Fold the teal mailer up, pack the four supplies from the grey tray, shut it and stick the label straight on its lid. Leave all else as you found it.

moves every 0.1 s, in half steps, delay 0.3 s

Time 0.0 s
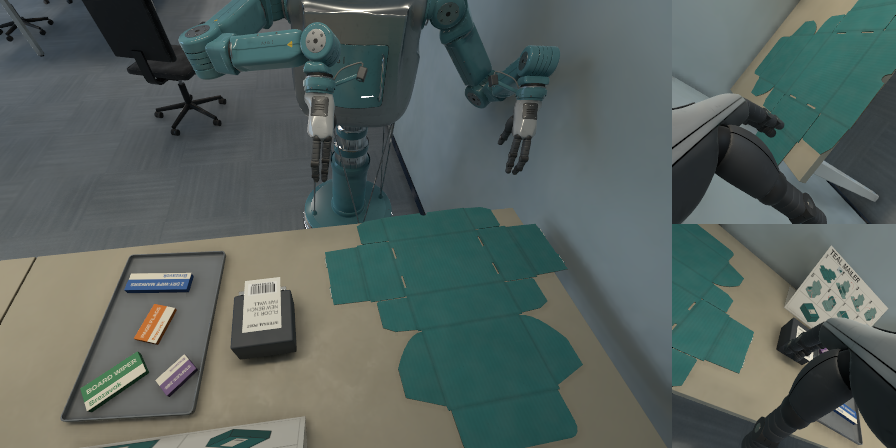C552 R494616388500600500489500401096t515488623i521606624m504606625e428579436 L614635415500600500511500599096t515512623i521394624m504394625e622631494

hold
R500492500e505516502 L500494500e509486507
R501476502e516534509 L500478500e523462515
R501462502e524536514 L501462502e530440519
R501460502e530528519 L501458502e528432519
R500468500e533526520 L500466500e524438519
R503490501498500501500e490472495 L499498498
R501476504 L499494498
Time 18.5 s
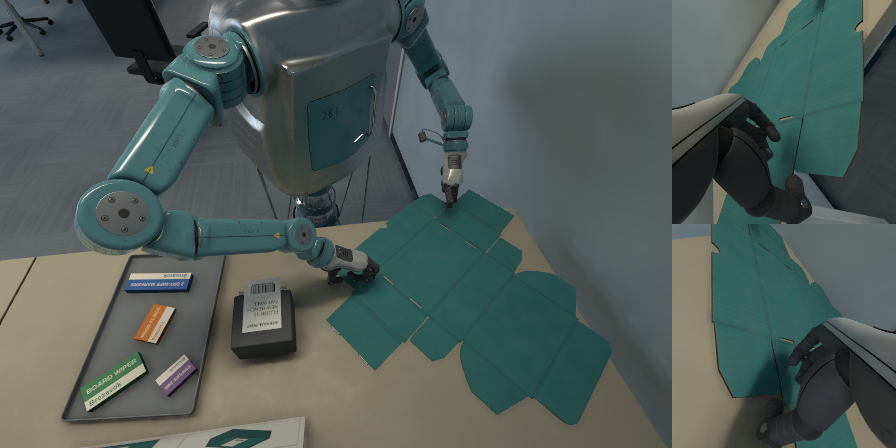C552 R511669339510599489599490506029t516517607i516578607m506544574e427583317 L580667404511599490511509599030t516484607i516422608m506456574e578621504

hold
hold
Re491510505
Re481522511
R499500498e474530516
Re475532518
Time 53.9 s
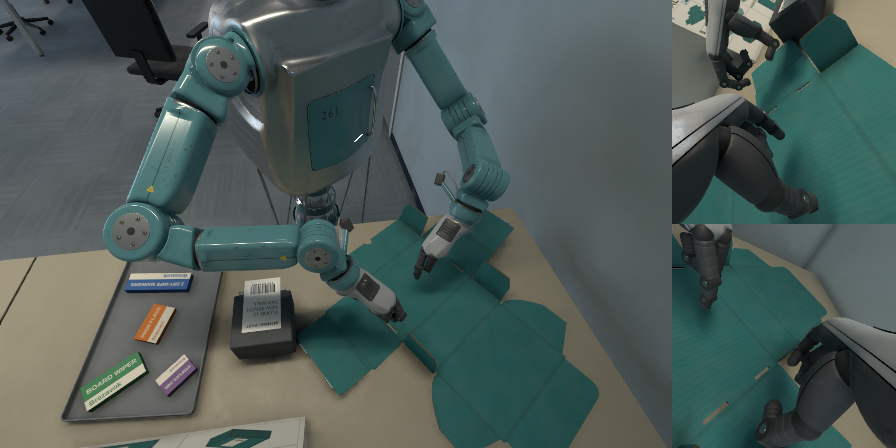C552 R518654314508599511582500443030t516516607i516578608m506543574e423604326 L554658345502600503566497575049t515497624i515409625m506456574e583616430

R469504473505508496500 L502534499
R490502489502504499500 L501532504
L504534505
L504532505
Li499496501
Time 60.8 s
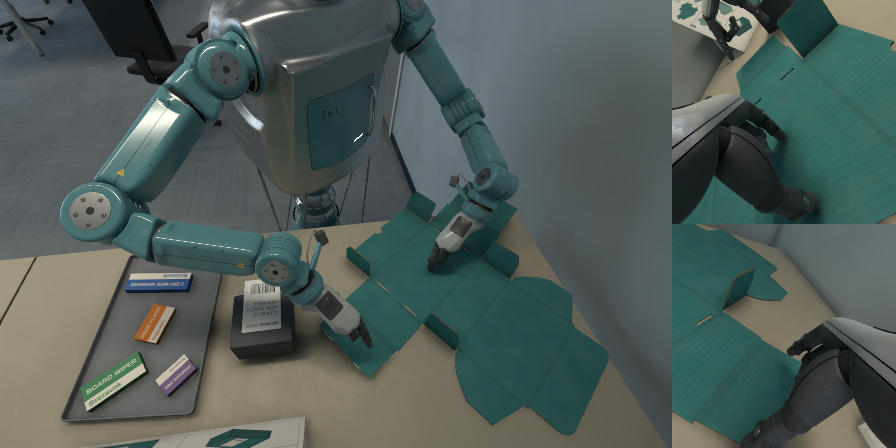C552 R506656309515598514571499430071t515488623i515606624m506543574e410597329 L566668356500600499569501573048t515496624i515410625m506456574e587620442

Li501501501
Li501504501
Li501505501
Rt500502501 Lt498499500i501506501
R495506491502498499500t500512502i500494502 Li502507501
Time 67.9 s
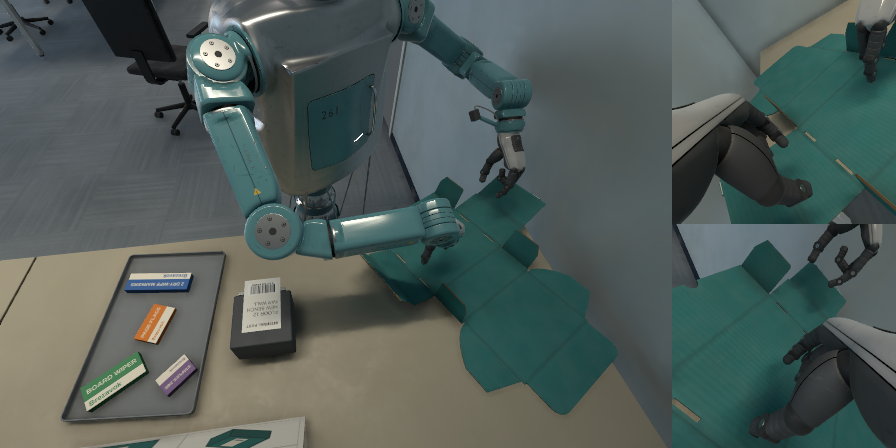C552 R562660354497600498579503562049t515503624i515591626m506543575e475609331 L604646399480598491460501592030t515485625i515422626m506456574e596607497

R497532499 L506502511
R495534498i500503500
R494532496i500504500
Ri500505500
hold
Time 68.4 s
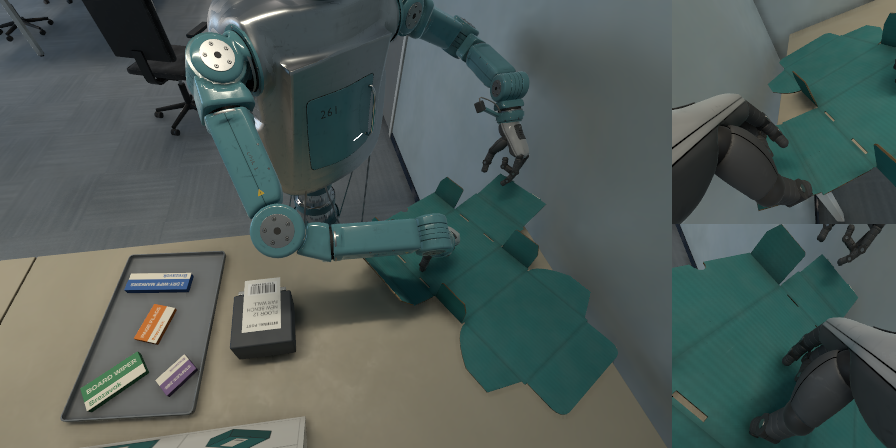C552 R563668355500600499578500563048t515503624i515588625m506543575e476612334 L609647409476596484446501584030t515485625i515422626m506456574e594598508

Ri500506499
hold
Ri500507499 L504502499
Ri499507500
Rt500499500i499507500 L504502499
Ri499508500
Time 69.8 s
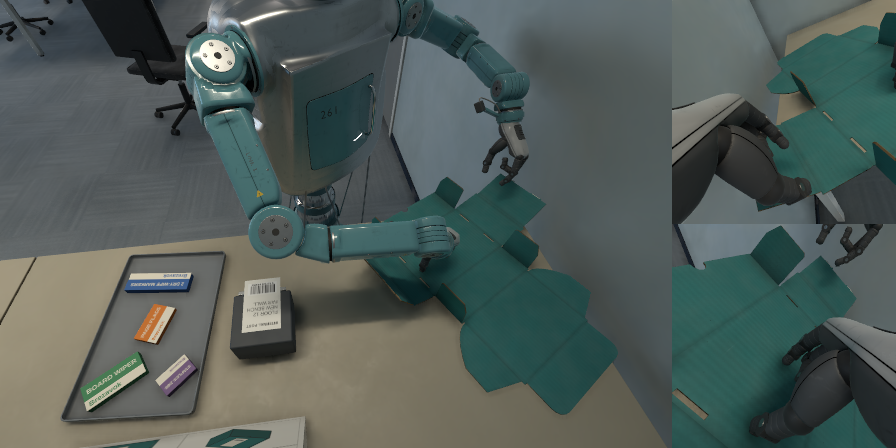C552 R563668355501600500578499563047t515504624i515589626m506543575e475613334 L609647409476596485450501586025t515481625i515426626m506456574e594598508

L468500501498548490500t500492498i501509498m500500499
Ri499512498 L468500499499550492500t500498500i500501500m499500500
Rt500506501i500501500m500500499 L468500499499550492500m500500501
Rt500513500i500492500m500500497 L468498501498548490500m500500501
Rt501520500i501485500 L468498501498548490500
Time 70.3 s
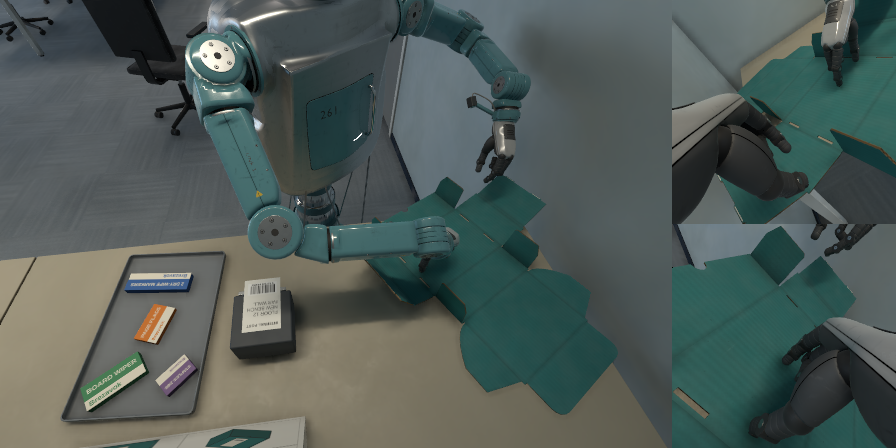C552 R562668355501600500578499563049t515503624i515589626m506543575e475613334 L601646410481598492488505599015t515475624i515432625m506456574e596595508

Ri501485499m500500497 L468500501498548490500
Rt501512500i501488500m500500497 L466500500498548490500
Rt500504500i500493500m500500497 L466498500498550490500
Rt500499500i500497500m500500497 L466498500498548490500
Rt500496500i500499500m500500497 L467500502499548492500
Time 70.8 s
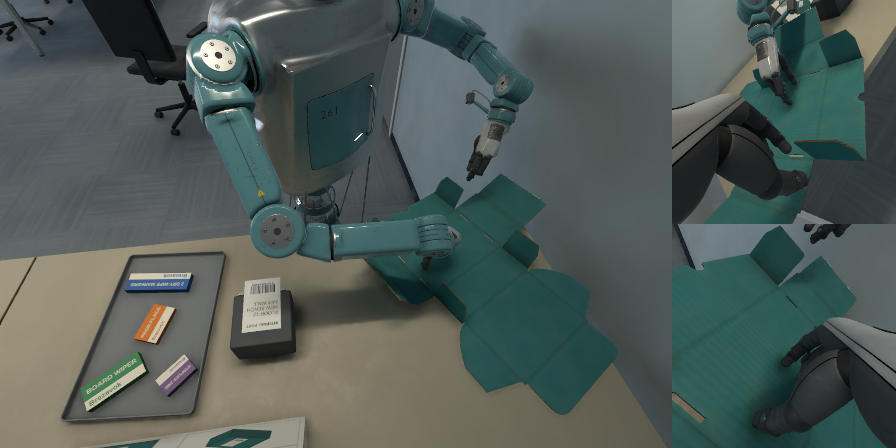C552 R563667355501600500578500563038t515511625i516586626m506544572e476612334 L592646411488599498533506594015t515474625i515432626m506456575e598598503

Rt500494500i500501500m500500497 L468502501499546492500t500499500i500501500
Rt500493500i500502500 L472510500499540492500
Rm500500501 L480524499500528494500
Rt500492500i500503500m500500503 L491542499501514497500
L499552498
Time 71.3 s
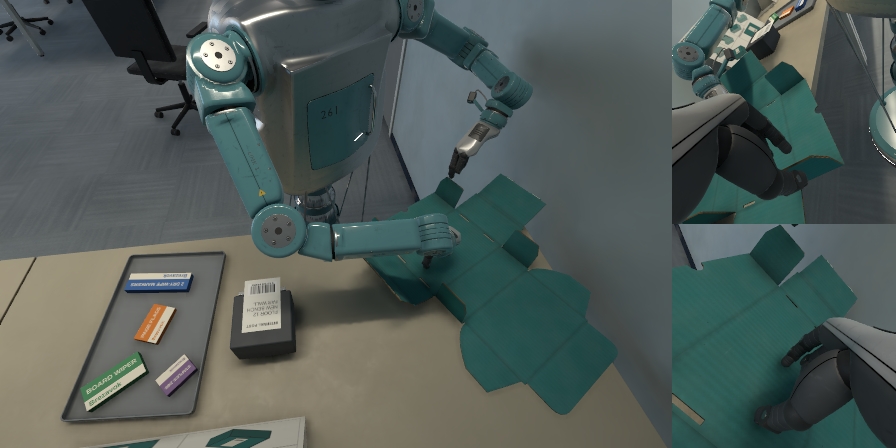C552 R563667355500600499578500563036t515513625i515585625m506544567e476612334 L582645411497600500572502570015t515474625i515432626m506456575e599603496

Rt500492500i500503500m500500503 L502548499
L502534499t500495500i500505500
Rm500500502 Lt500494500i500506500
Rm500500502 L501506497500500500500i500506500
Lt500495500i501507500
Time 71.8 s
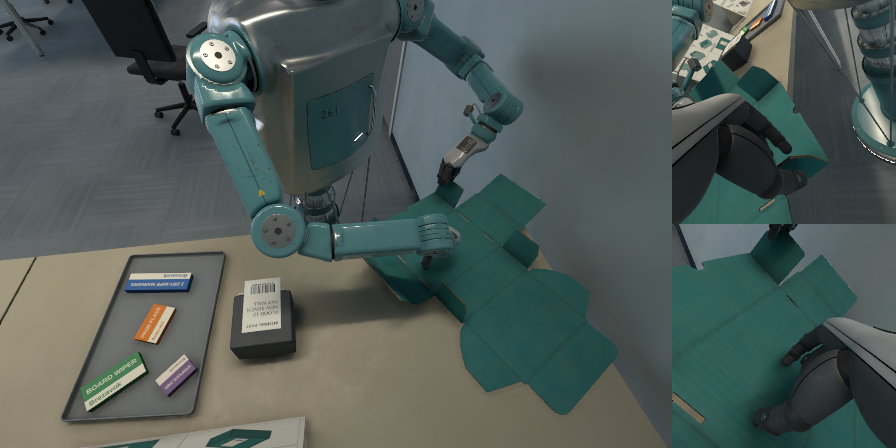C552 R563668355500600499578501563040t515510625i516587625m506544569e476612334 L579655412500600500580500559013t515473625i515433626m506456575e597608494

Rt500496500i500503501 Lt500495500i501506500
Rm500500501 Lt500495500i501507500
Lt500495500i501507500
Lt499495499i500506499
R492530496 Lt499494500
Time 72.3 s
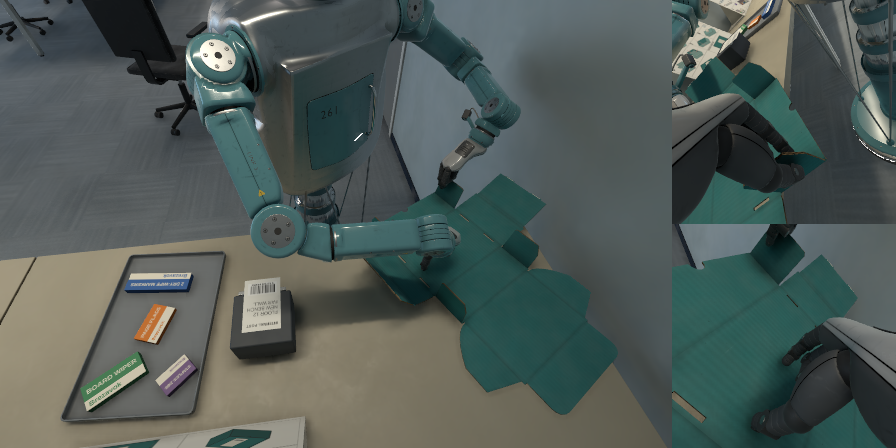C552 R563668355500600499578500563043t515507625i516587625m506543572e476612334 L579658412500600500580500559002t515466625i516442626m506456575e596608494

R492522496t500496500i500504500m500500501 Lt500493497i501508497m500500499
R492514496t500495500i500506500 Lt502482493i503516494m500500497
R495506498t500495500i500505500m500500502 Lt504473487i505524488
R497498499i500505500m500500501e506488494 Lt503472487i504524488m500500497
R500488500 Lm500500497
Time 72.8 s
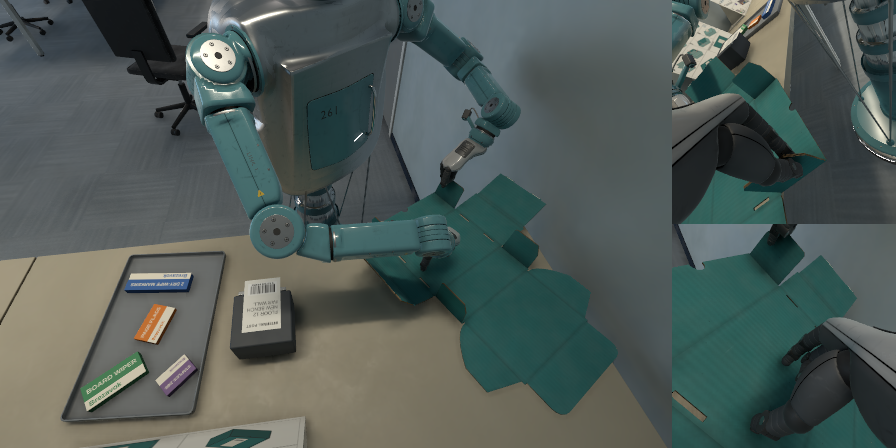C552 R563668355500600499578500563046t515505625i515588626m506543573e475612334 L579658412500600500580500560000t515462626i517449626m506456575e596608494

R500484500t500502500i500499500 L500500500t503474488m500500497
R500488500t500504500i500495500 L494500496m500500497
R500496500500502500500t500499500i500501500 L486500490500498500500m500500497
R501500502t500501500i500499500 L475500484500496500500
R501500502500502500500t500511500i500489500m500500498 L466500478500496500500m500500497
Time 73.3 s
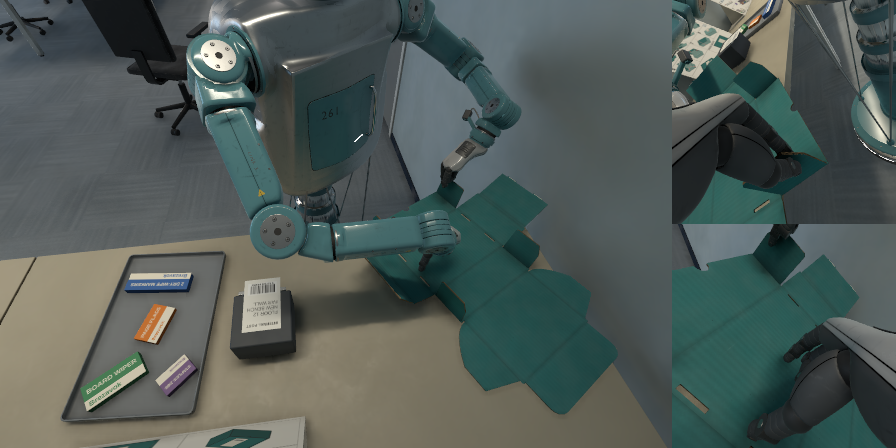C552 R562666355498600498578503562053t515500625i515594626m506543574e476611332 L580658411500600500580500560000t515461624i517449625m506456570e596608494

R501500502500504500500t500502500i500498500m500501500 L458502473500494500500
Rt500507500i500493500m500500499 L455502470500494500500m500500497
R501502502500502500500t500495499i500506499m500500501 L452500468500494500500
L452500468500494500500
R501500502500502500500 L458500473498494501500m500499499
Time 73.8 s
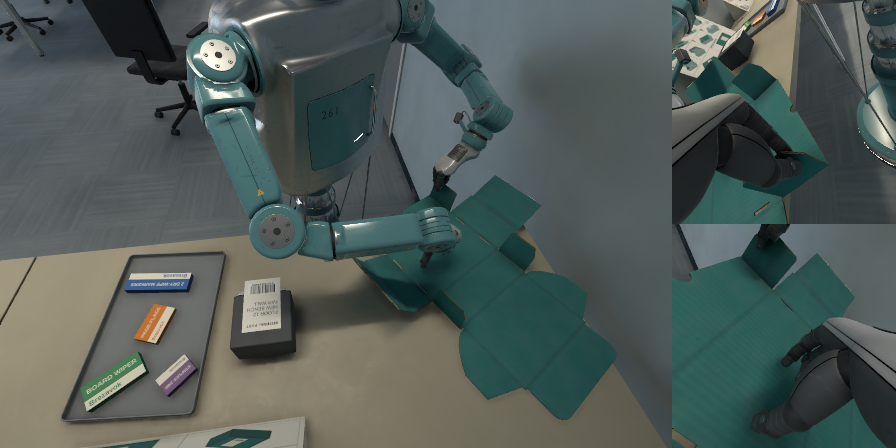C552 R562665355498600498579503561041t515508625i515585626m506544573e475610332 L572658407500600500578500563000t515461624i517449625m506456566e595612490

R501500502i500502500 L466500476498494501500
R501500502500502500500t500499500 L475500484
R501500502500504500500 L488500491
L503500501
R500504500 L511500507
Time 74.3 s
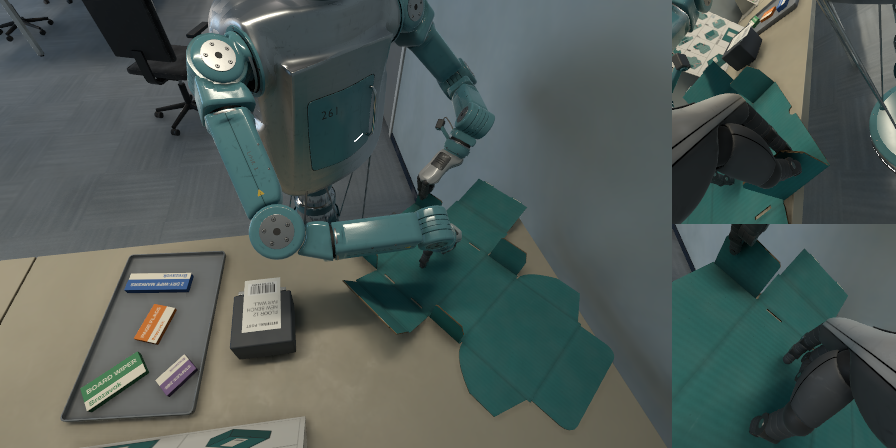C552 R563665355498600498581503559049t515503624i515591625m506544574e475611332 L561658399500600500574500567000t515460624i517449626m506456563e592619482

R501514502
R501520502
R500522500
R500522500
R497528499
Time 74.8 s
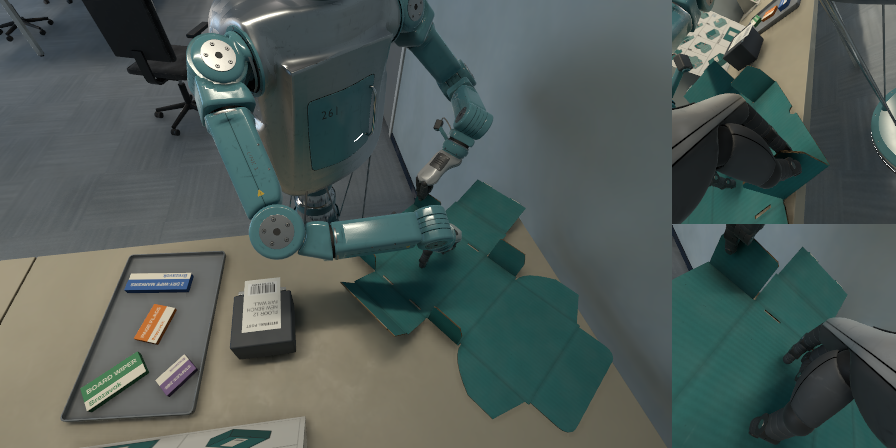C552 R563666356497600498582503558050t515503624i515591625m506544574e475611333 L561657399500600500574500567000t515460624i517449626m506455563e592619482

R497532497
hold
R495532498496502508500i499504500
L500500500
Ri499505500
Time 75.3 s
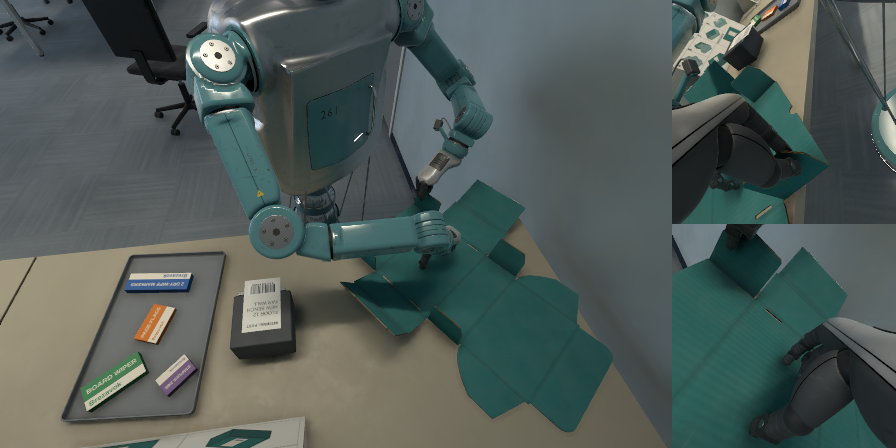C552 R564668356501600500581500558048t515503624i516588625m506544574e475613334 L560658399500600499574500567000t515460624i517449626m506455563e592619482

Ri498506500 L503500501t505475488
Rt500501501 L510496503500498500500
Ri498507500 L518492502500496500500
Ri498508500 L518486496
L519482489
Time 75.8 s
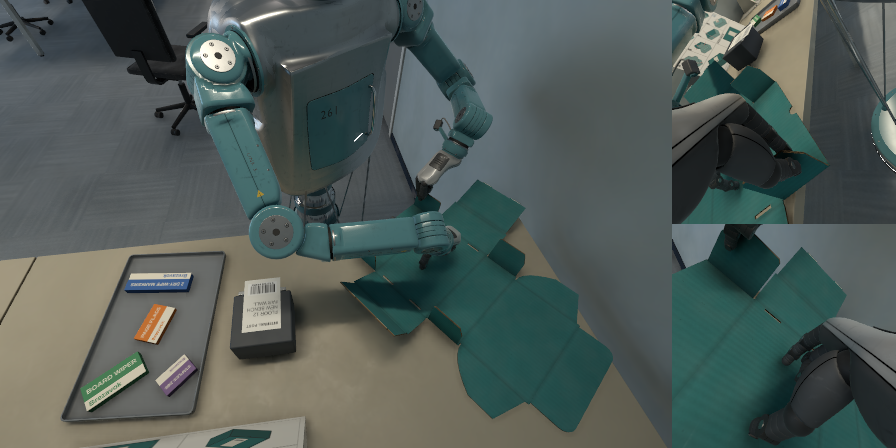C552 R564668356501600500582499558048t515502624i516588625m506544574e475613334 L560658399500600499574500567000t515460624i517449626m506455563e592619482

Rt501501500i499509499 L520480480
Ri500503500 L525474474
Rt501505500i501494500m500500499 L530474470500500500500
Rt501512500i502486500m500500497 L530478466
L533484462
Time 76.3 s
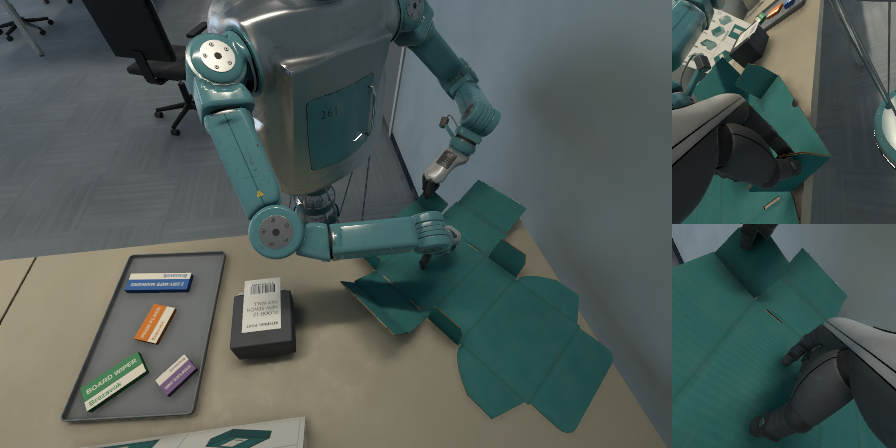C552 R564668356501600500582500558047t515504625i515589626m506544574e475613334 L564655397500600500573500569000t516461624i517449626m506455563e593618481

Rt500509500i501490500m500500497 L534490460
Rt500506500i501494500m500500497 L537500461
Rt500502500i501497500m500500497 L530508466t502483493i503517493
Rt501500500i502498501m500500497 L518508481t500496499i500504499
Rt501499500 Lt500501500i501499500
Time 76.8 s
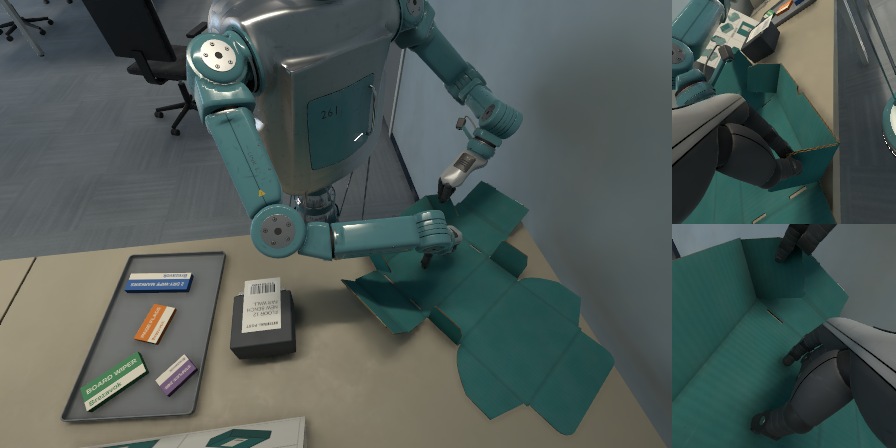C552 R564668356500600499582500557044t515506625i514588625m506544571e476612334 L572650389500600500573500569000t517461624i517449626m506455563e596617472

Ri501499501 L505506496t500501500i501499500
Rt500498500m500500501 Lt499502500i500498500
Rt500497500i501500500m500500503 Lt499502500i499498500
Lt499506499i498491499m500501503
Rm500500503 Lt499511500i498486500m500503504
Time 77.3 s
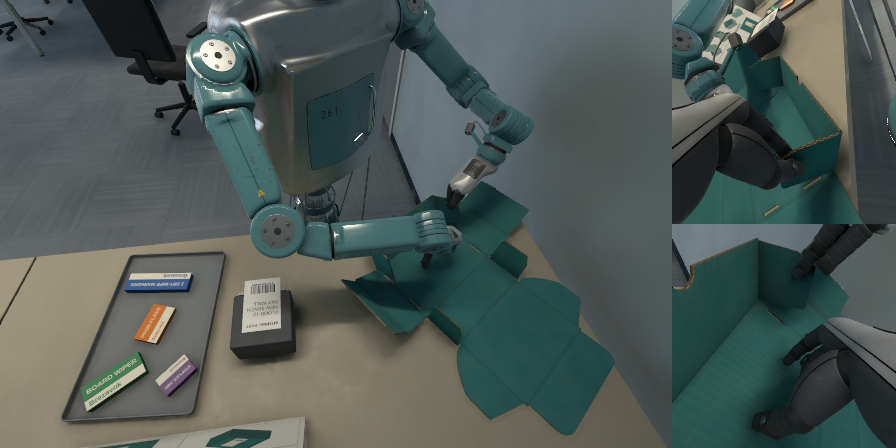C552 R564668356500600499582500557044t515507624i514589625m506544567e475612334 L576651384500600500573500569000t517463624i517447626m506455563e596617468

Li499487500m500501507
Rm500500502 Lt499506500
Lm500500503
Lm500500502
Lm500500502
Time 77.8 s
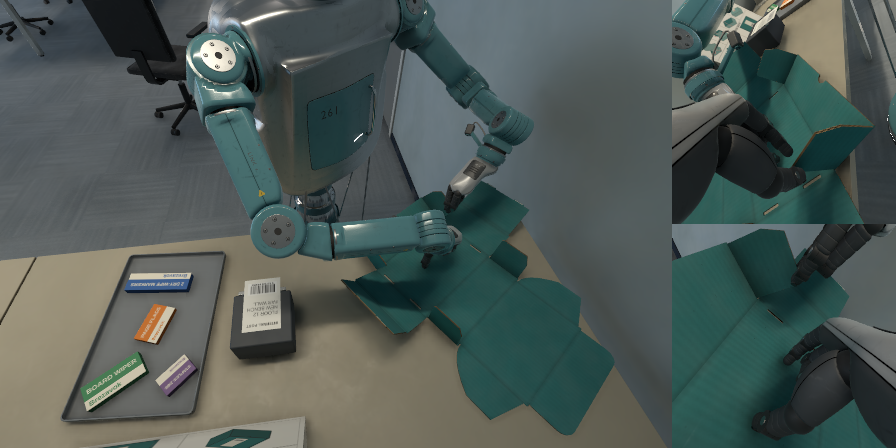C552 R564668356500600499582500557044t515507624i514589625m506544571e476612334 L576651384500600499573500569011t516472624i515435626m506458567e596617468

Lm500500502
Rm500500501 L502496499m500500502
L502478499m500500502
L506462500501496502500t500504501i500496500m500499502
L517456506503486503500t500510501i500491500
Rt500496500 L531460514503476503500t500509500i500491500
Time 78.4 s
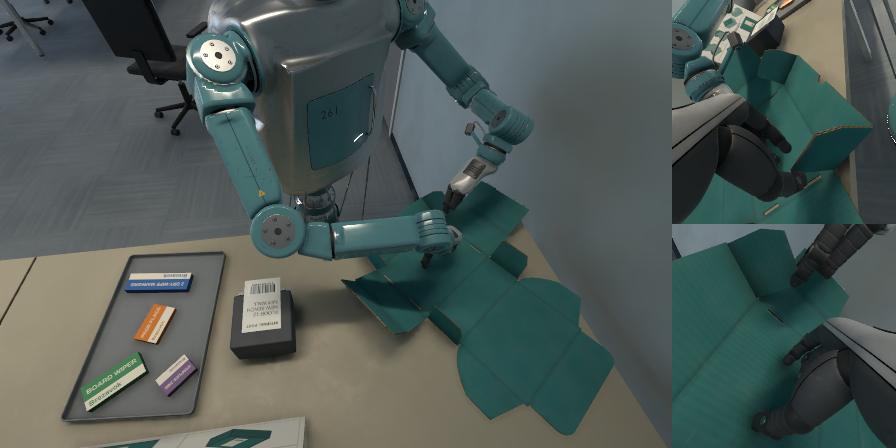C552 R564668356500600499582500557044t515507624i514589625m506544573e476612334 L576650385500600500573500569015t515474624i515432626m506457572e596617468

L549478523503462508500
L560494529503452509500
L564502534505450509500
L563502532505450509500
L563502532503448509500e493488556
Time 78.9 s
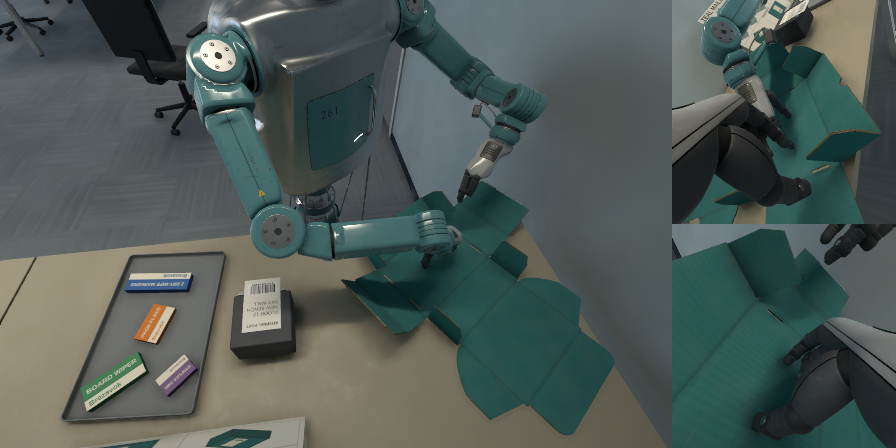C552 R564668356500600499582500557044t515507624i514589625m506544573e476612334 L584641389496600501555501583029t515483624i515423626m506456574e599612473

L561504533503448509500
L559510534502450510500
L557516534500450511500
L553520534500450511500
L549524535498450513500
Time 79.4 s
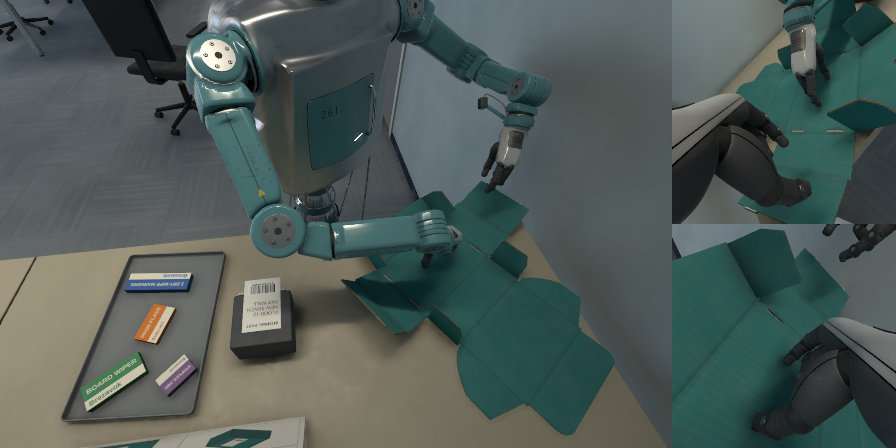C552 R564668356500600499582500557044t515507624i514589625m506544573e476612334 L600641398486599500510501599029t515483624i515422626m506456574e598609489

L547526536498450513500
L544524533498454511500
L537518525497462510500
L526514518498474507500
L514508508501488502500
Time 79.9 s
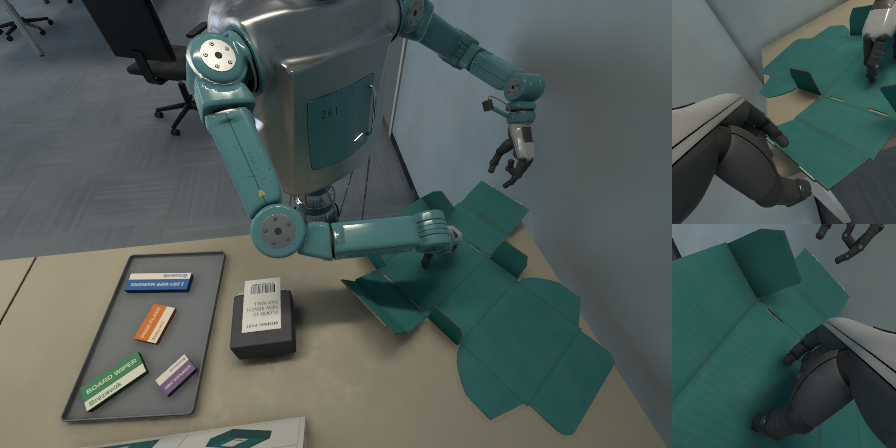C552 R564668356500600499582500557044t515507624i514589625m506544573e476612334 L613647408477597490464501593029t515484624i515422626m506456574e594605502

hold
hold
L501502497500500500500
hold
L503504497
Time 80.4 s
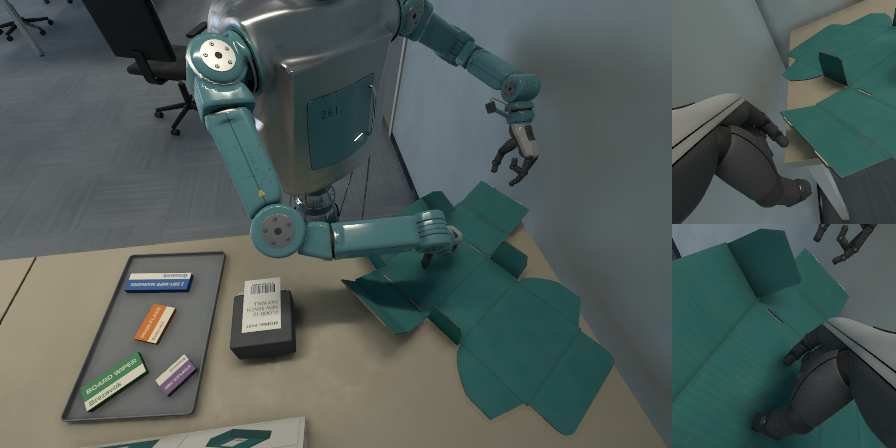C552 R564668356500600499582500557044t515507624i514589625m506544573e476612334 L617649411475596485449500586029t515484624i515422626m506456574e592604506

L505510490500502500500
L505520485500504500500
L503532484
L502540487500502500500
L499536492
L498524494
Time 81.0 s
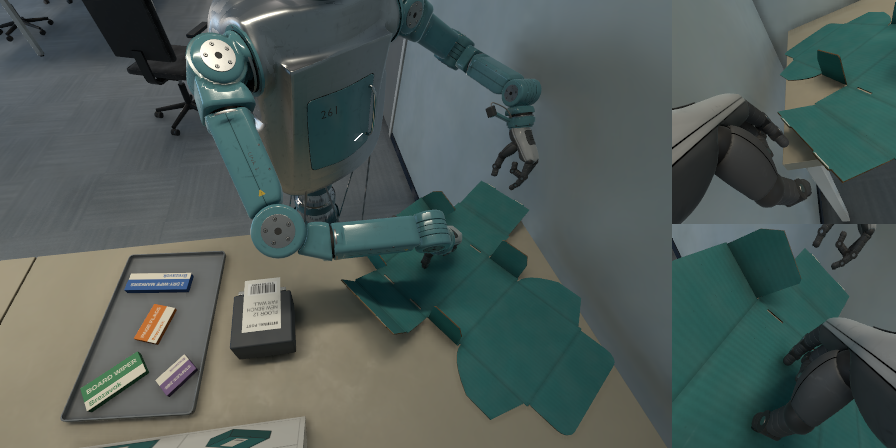C552 R564668356500600499582500557044t515507624i514589625m506544573e476612334 L618652409475596485450500587029t515484624i515422626m506456574e592606504

L490512489
L483502483
L482494481
L481486482
L475480479
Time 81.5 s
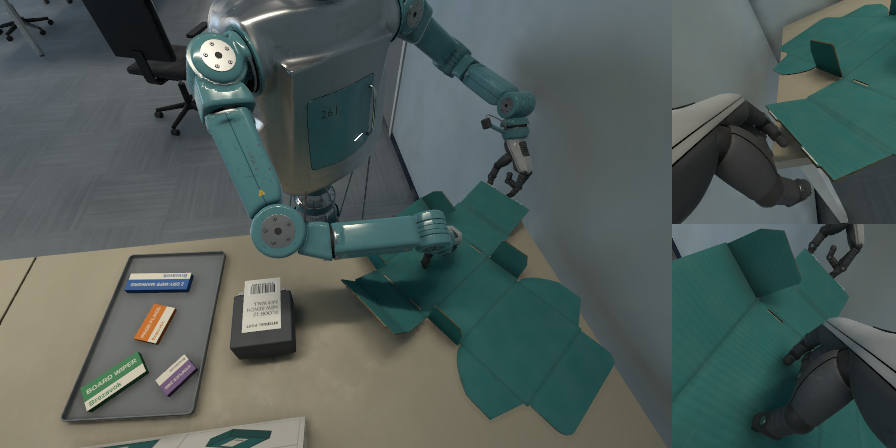C552 R564668356500600499582500557044t515507624i514589625m506544573e476612334 L616658406475596485451500587029t515484624i515422626m506456574e590610502

L471478472
L468480469
L468494471
L475526477
L482550481
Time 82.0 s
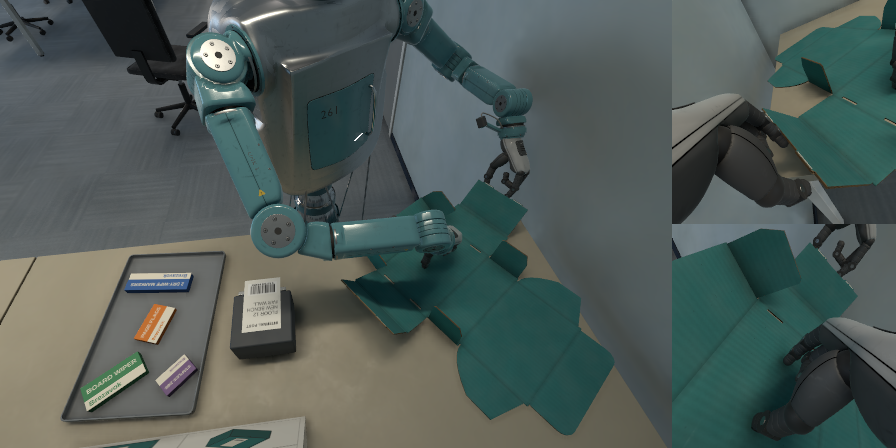C552 R564668356500600499582500557044t515507624i514589625m506544573e476612334 L609653401475596485451501587029t515484624i515422626m506456574e590612499

L483560483
L484552485
L490526489
L495498491
L491478488
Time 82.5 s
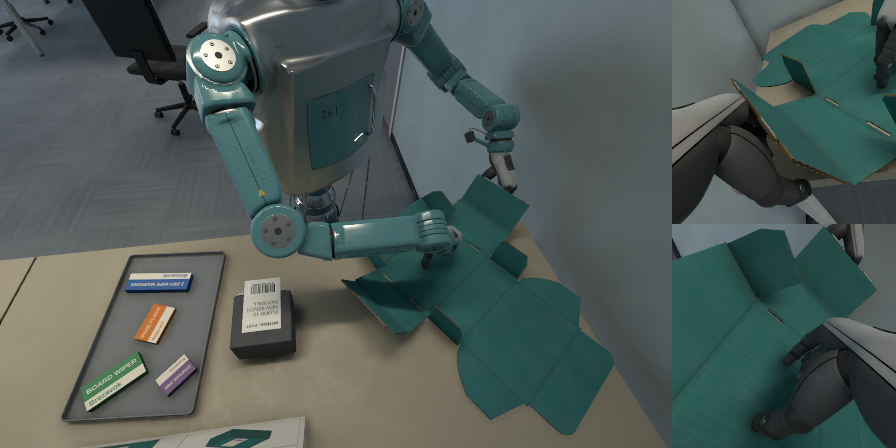C552 R564668356500600499582500557044t515507624i514589625m506544573e476612334 L603662395475596485451500587029t515484624i515422626m506456574e587618494

L483464483
L474458475502502499500
L467458467500506500500
L457462458500510500500
L457462458500514500500
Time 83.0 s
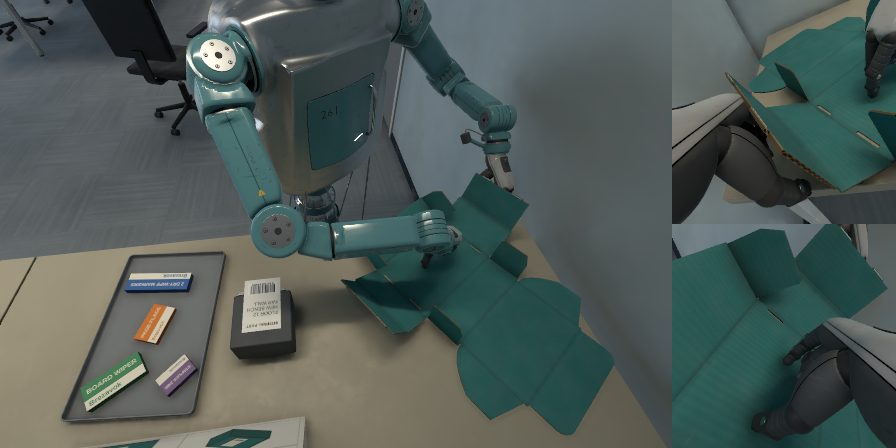C552 R564668356500600499582500557044t515507624i514589625m506544573e476612334 L599658392475596486451500587029t515484624i515422626m506456574e587620492

L473458472503514497500
L488446485504516494500
L494422489503520490500
L497410486504524488500t500496500i500504500
L501422480506528487500t500495500i500505500
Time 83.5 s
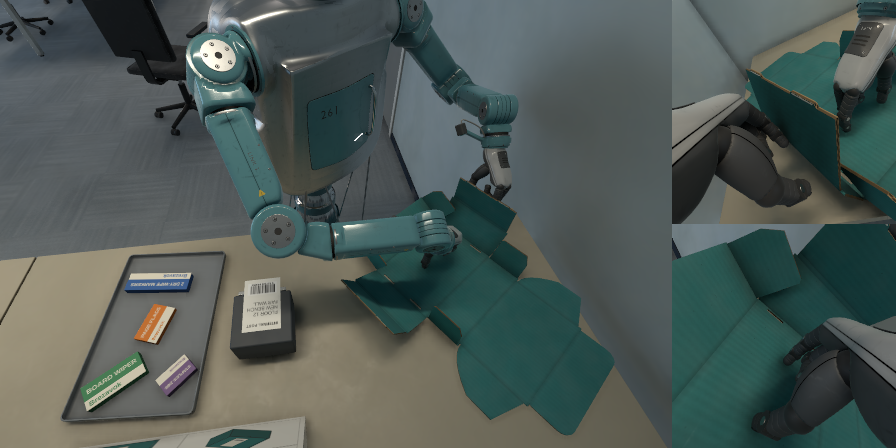C552 R564668356500600499582500557044t515507624i514589625m506544573e476612334 L590646384476596489460500592029t515484624i515423626m506456574e589621482

L507444472504530488500t500495500i500505500
L515476458502532487500t500496500i500506500
L522500449500534487500t500496500i500505500
L525510446500534489500
L523510447500532489500t500499500
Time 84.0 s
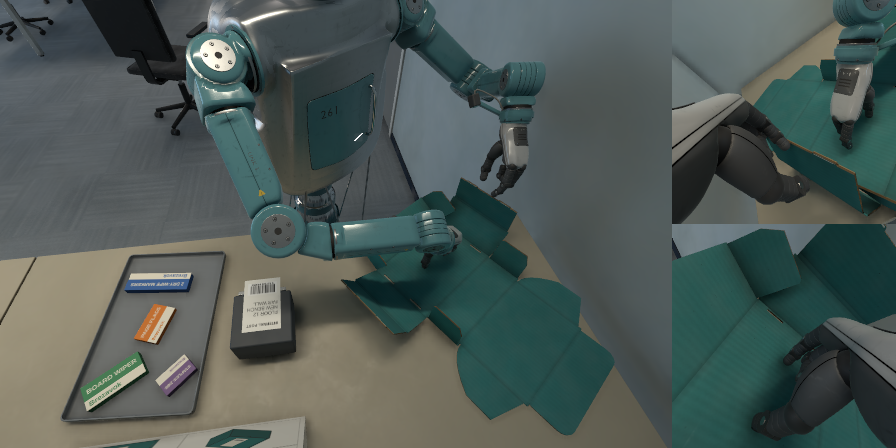C552 R564668356500600499582500557044t515507624i514589625m506544573e476612334 L590627379486599497484500599022t515479624i515428626m506456574e599613470

L522510445498532488500t501494499i501508498m500500499
L525514446498534488500t501486497i502515496m500500497
L526522450498534488500t501482495i502517494
L528530454498534490500t499503501i498491502m500500501
L531538457497534491500i497483504
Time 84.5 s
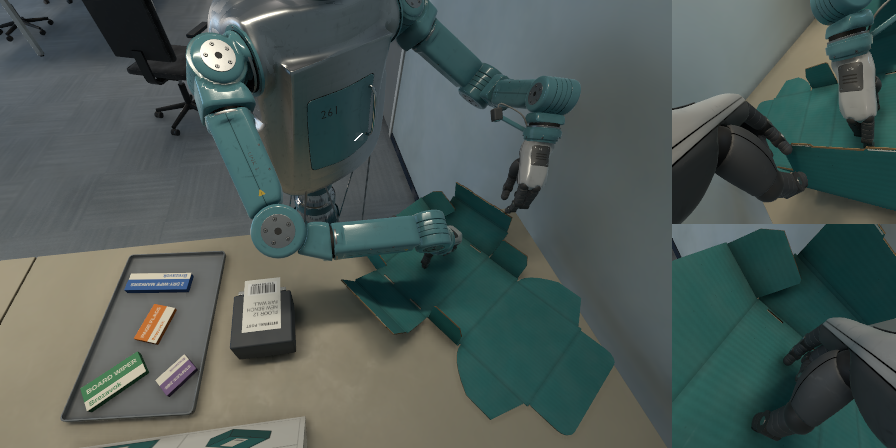C552 R564668356500600499582500557044t515507624i514589625m506544573e476612334 L597629365496600500516501599012t516474624i516437624m506456574e600609455

L532544459495534491500i497481505
L532546459495534491500t500506501i499495501
L531542461497532491500t500502500i500501500
L524534468497526492500
L519526476498518494500
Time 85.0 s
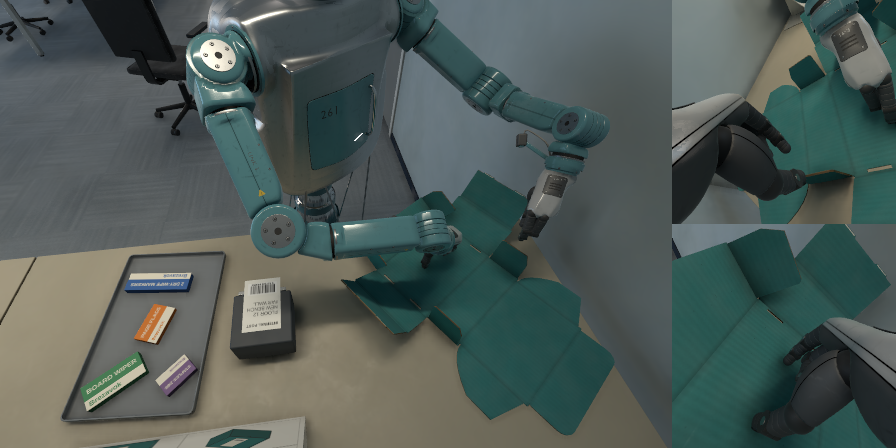C552 R564668356500600499582500557044t515507624i514589625m506544573e476612334 L604638353504600497546501589015t515473624i514430626m506456574e599606443

hold
L505506496499502498500
hold
hold
L502512499i500502500
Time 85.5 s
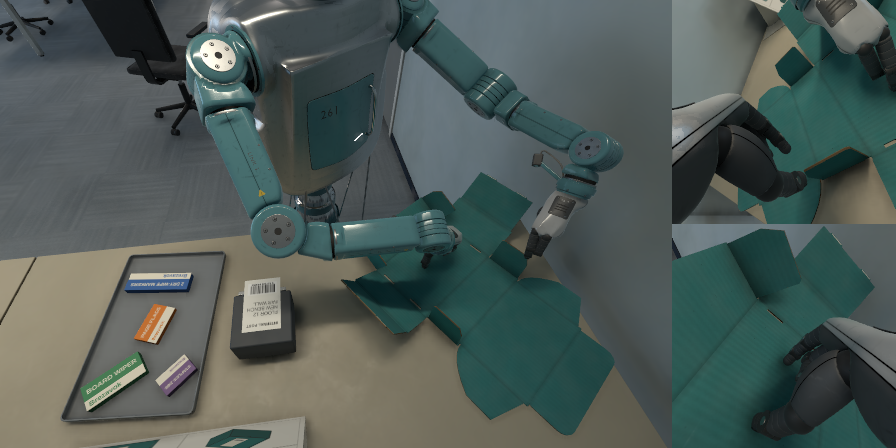C552 R564668356500600499582500557044t515507624i514589625m506544573e476612334 L609645347508599494561500579015t515474624i515432626m506456574e596602432

L502522499t501496500i501506499m500500499
L502536499t500499500i500501500m500500501
L502548499m500500501
L502554499i500498500
L501552497
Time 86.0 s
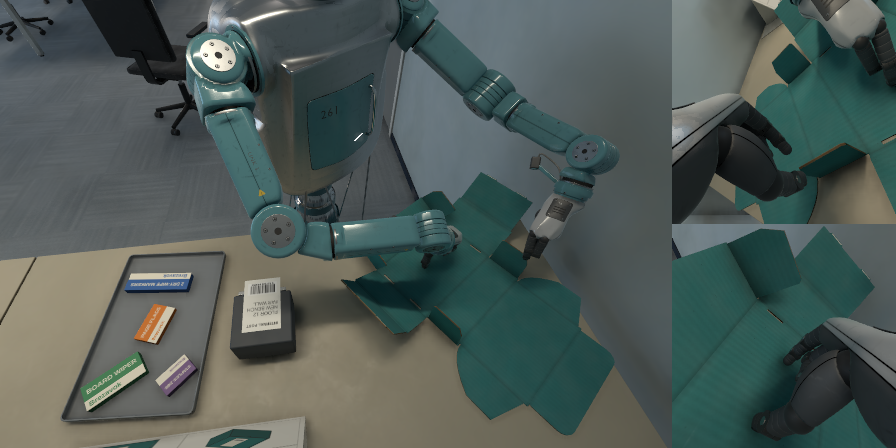C552 R564668356500600499582500557044t515507624i514589625m506544573e476612334 L609648347509599493561500579012t515473624i515435625m507456574e595603432

L501542497
L501530497
L501516497
hold
L502502499
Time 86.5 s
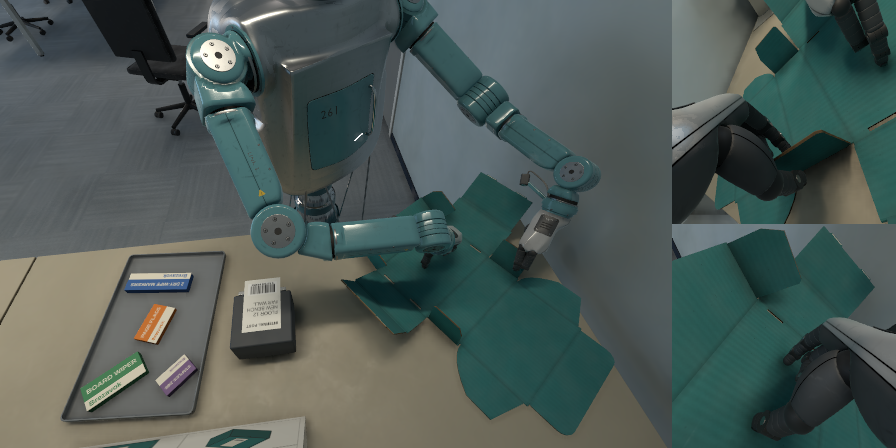C552 R564668356500600499582500557044t515507624i514589625m506544573e476612334 L609660347509599494561500579013t515473624i515434625m507456575e592606431

Lt500498500i500502500
Lt500496500i500504500
Lt500496500
Lt500496500i500504500
Lt500496500i500504500
Li500504500
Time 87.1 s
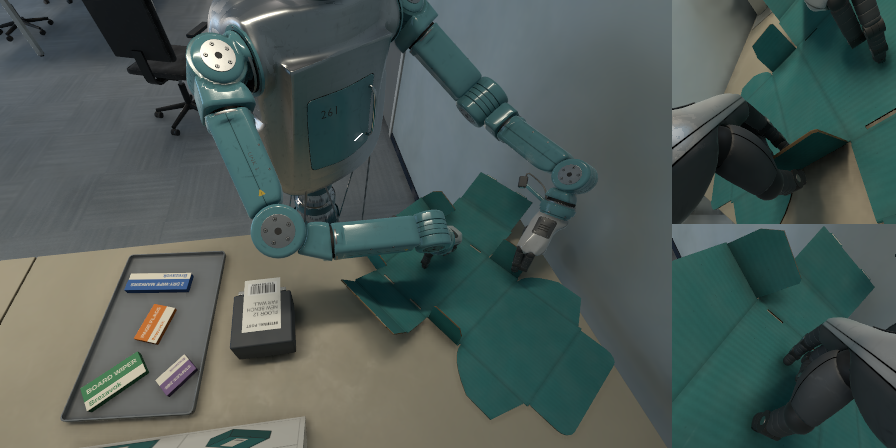C552 R564668356500600499582500557044t515507624i514589625m506544573e476612334 L609661347509599494561500579011t515472624i515435625m507456575e592607430

Lt500497500i500504500
Lt500496500i501504500
Li501504500
Lt500496500i501505500
Lt500496500i500504500
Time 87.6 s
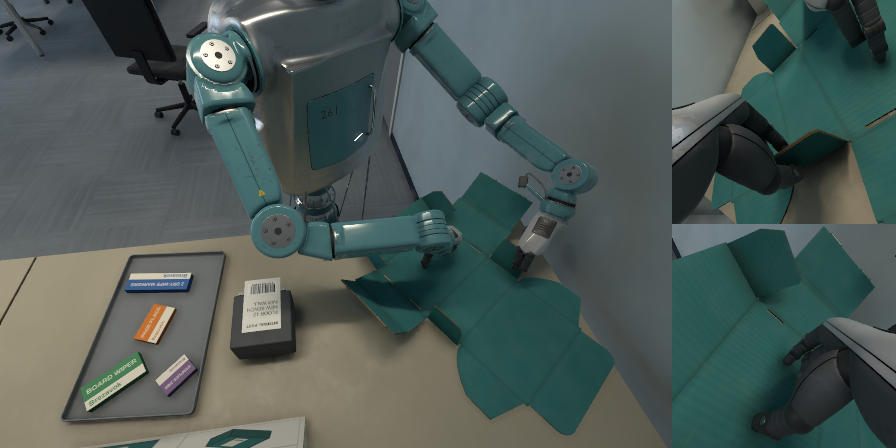C552 R564668356500600499582500557044t515507624i514589625m506544573e476612334 L609661347509599494561500579003t515466624i516441625m507456575e592607430

Lt500496500i500505500
Lt500496498i500504498m500500499
Lt501487495i502514494m500500497
Lt502478490i504522489
Lt503476489i505523488m500500497
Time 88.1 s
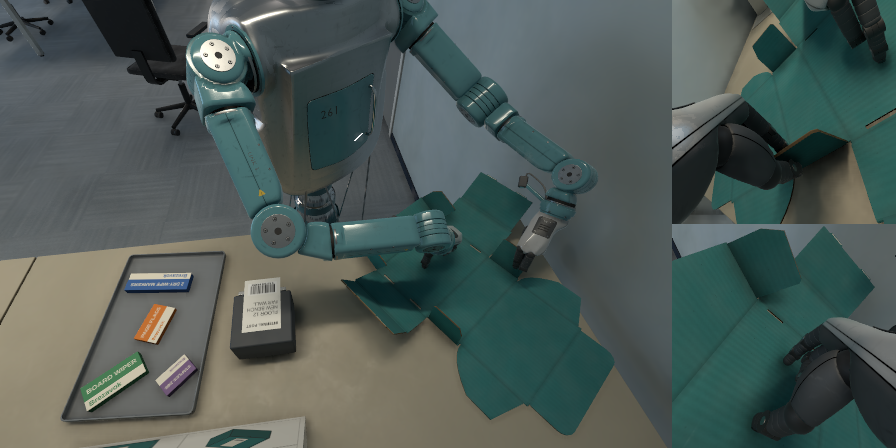C552 R564668356500600499582500557044t515507624i514589625m506544573e476612334 L609661347509599494561500579000t515462625i516446626m507456575e592607431

Lt503476489m500500497
Lm500500497
Lm500500497
L499498498497500499500m500500497
L496494501497502497500
L493490505495502493500
